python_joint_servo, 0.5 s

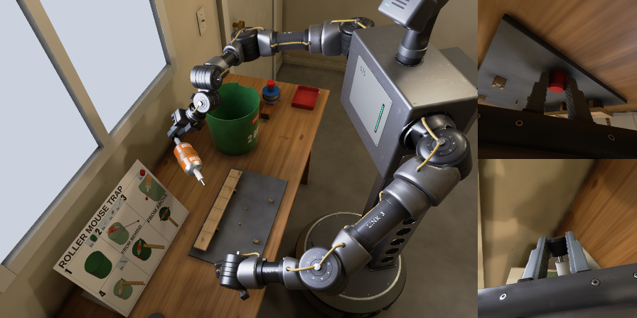R joints 79 29 -80 84 -67 -48 28, 725 -235 255, 69 -12 -72, -72 -26 -64, 25. L joints 62 27 -84 54 -56 17 23, 592 187 29, 0 -57 -82, 100 0 0, 25. Torso joints 838. Base. Camera 571 702 1158, -5 -65 -76, -98 16 -7
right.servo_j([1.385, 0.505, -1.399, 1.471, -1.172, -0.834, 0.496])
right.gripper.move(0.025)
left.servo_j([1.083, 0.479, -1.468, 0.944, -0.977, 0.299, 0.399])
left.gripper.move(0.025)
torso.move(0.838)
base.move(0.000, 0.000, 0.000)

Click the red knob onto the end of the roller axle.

right.servo_j([1.411, 0.698, -1.353, 1.650, -1.203, -0.705, 0.384])
right.gripper.move(0.000)
left.servo_j([1.074, 0.610, -1.404, 1.297, -0.901, 0.091, 0.428])
left.gripper.move(0.000)
